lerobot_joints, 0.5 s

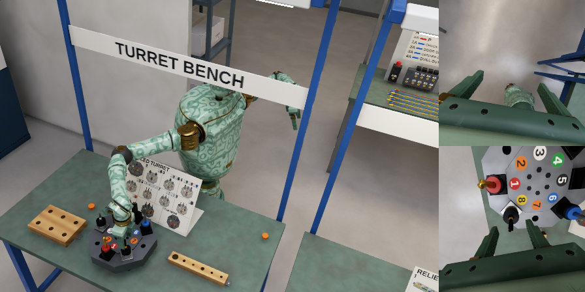R joints 98 122 -94 84 122 -108 156, 118 -723 205, 0 -1 -100, -36 93 -1, 56. L joints 74 86 -45 139 134 -126 112, 338 368 330, 31 11 -94, 30 -95 -1, 110. Torso joints 398. Base. Camera 930 -1332 1511, -42 66 -63, 81 59 7
{"right_j1.pos": 98.2, "right_j2.pos": 121.9, "right_j3.pos": -93.6, "right_j4.pos": 84.1, "right_j5.pos": 122.3, "right_j6.pos": -108.3, "right_j7.pos": 155.6, "right_grip.pos": 51, "left_j1.pos": 74.4, "left_j2.pos": 86.3, "left_j3.pos": -45.3, "left_j4.pos": 138.7, "left_j5.pos": 133.9, "left_j6.pos": -125.9, "left_j7.pos": 111.8, "left_grip.pos": 100, "t1.pos": 398.3, "forward.pos": 0.0, "left.pos": 0.0, "turn_left.pos": 0.0}

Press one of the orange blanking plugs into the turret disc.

{"right_j1.pos": 97.2, "right_j2.pos": 120.7, "right_j3.pos": -90.1, "right_j4.pos": 101.5, "right_j5.pos": 125.9, "right_j6.pos": -113.0, "right_j7.pos": 153.2, "right_grip.pos": 51, "left_j1.pos": 74.2, "left_j2.pos": 86.4, "left_j3.pos": -45.4, "left_j4.pos": 138.8, "left_j5.pos": 133.6, "left_j6.pos": -125.5, "left_j7.pos": 111.6, "left_grip.pos": 100, "t1.pos": 399.2, "forward.pos": 0.0, "left.pos": 0.0, "turn_left.pos": 0.0}
